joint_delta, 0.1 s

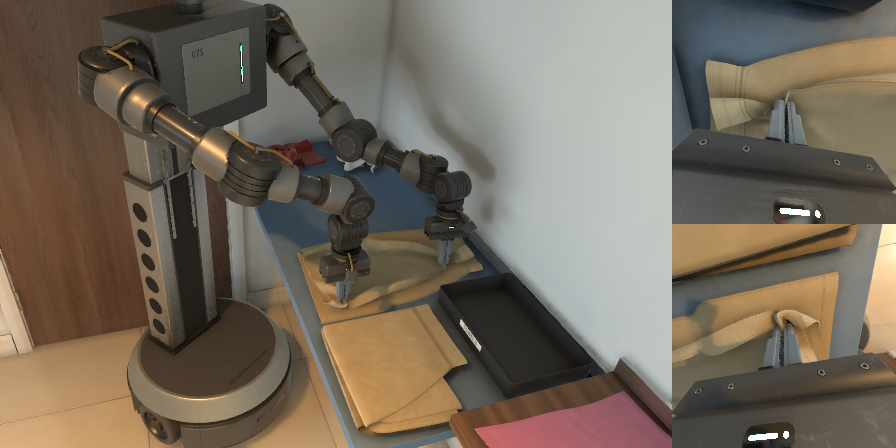R joints 74 0 -105 58 -69 -6 4, 554 -49 20, 0 0 -100, -56 -83 0, 3. L joints 46 1 5 45 -27 -84 -20, 687 236 29, 10 -9 -99, -67 -74 0, 2. Torso joints 800. Base. Camera 1089 -931 924, -45 70 -56, 82 57 5

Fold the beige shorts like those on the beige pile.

R509506507518489499510502 L495495519528487478503498 B500500500
